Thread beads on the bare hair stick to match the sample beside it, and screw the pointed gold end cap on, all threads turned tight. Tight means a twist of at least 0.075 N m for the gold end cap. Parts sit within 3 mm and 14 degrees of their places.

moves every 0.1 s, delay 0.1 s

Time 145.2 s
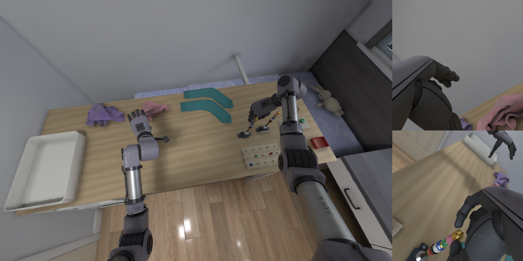C565 R575673349500600500402500480010t516529608i522563610m505543574r489540566l473537560e579623280 L432667342470582549531557424096t515512623i526395624m505394625r484394622l460398603e447656218

R500500501500500500500t500505501i500495500
hold
Rt500499500i500495500
R499500500i500495500
Rt501503498i500497498m500500499l500500499
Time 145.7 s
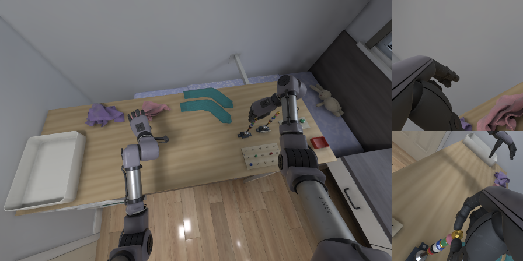C565 R582667345500600500402500479005t516531609i522558610m505543574r489540566l473537560e586617276 L439662338470582549531557424096t515512623i526395624m505394625r484394622l460398603e455650214

R500500500500507500500t501508496i500495496m500500497r500500497l500500497
R501500501500517500500t501511495i499493495
R501500501500530500500t501508497i500495497m500500497r500500497l500500497
R501500501500543500500t501505499i500496498m500500497r500500497l500500498
R502500501500551500500i500495498m500500497l500500498
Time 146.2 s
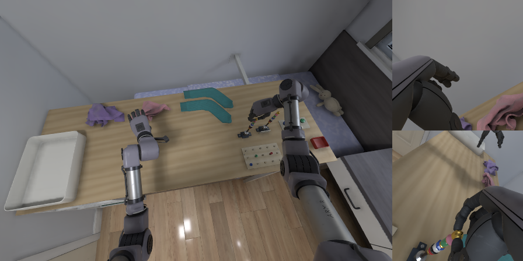C565 R575673349500600500401500510003t515533608i522557609m505543571r489540562l473537556e585631269 L432667342470582549531557424096t515512623i526395624m505394625r484394622l460398603e447656218

R502500500500553500500t501507498i499494497m500500497r500500497l500500498
R501500500500554500500t501508497i499492496m500500497r500501497l500501498
R501500500500553501500t501509496i499491495m500500497l500501498
R501500500501554501500t502510496i499490495m500500497r500501498l500501498
R501500500501554500500t503511495i499489494m500500497r500501498l500501498
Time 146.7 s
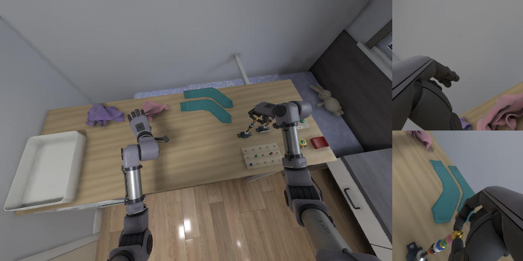C565 R576673349499600499450500587002t514533608i522557609m505543566r488541558l473538553e584645250 L432667342470582549531557424096t515512623i526395624m505394625r484394622l460398603e447656218

R501500500500554499500m500501498
R501500500499553500500r500501499l500501499
R501500499499554500500m500501499r500501499l500501499
R501500499499554499500
R501500499499555499500
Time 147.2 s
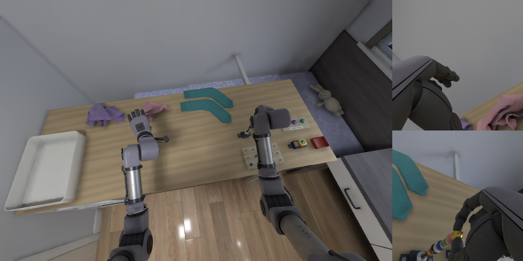C565 R577673349499600501542500591003t515533608i522557610m505545563r488543556l472540551e561650250 L432667342470582549531557424096t515512623i526395624m505394625r484394622l460398603e448656218

R500500499499555499500
R500500499499554499500
R500500499499554500500
R499500499499554500500
R499500499498554500500
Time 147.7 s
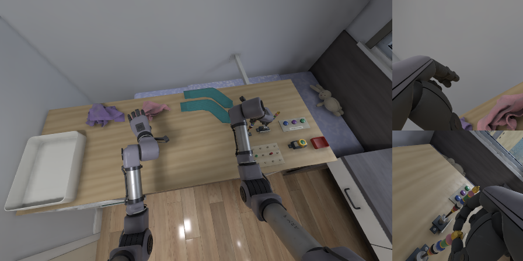C565 R576673348500600501598500517003t515533608i522557610m505545563r488543556l472540551e549641265 L432667342470582549531557424096t515512623i526395624m505394625r484394622l460398603e448656218

R499500499498543500500
R500500499499522500500
hold
hold
hold
